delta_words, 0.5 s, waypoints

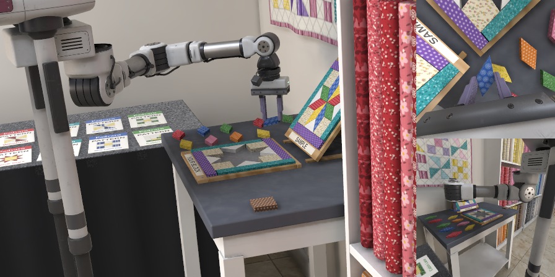R 148 550 2056, 1 100 1, -95 0 31, 38. Base. Camera 619, -3 28 96, 100 9 0

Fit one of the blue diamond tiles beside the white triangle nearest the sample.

R left 55 down 10 near 135 cw 11 tipleft 1 close 3 B500499500
